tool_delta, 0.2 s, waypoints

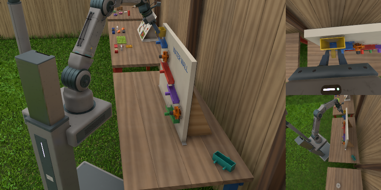R 102 503 1637, 51 86 7, 15 0 -99, 28. Base. Camera 967, 1 52 86, 100 -2 0

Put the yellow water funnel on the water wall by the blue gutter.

R501500501500500500508 B500500500
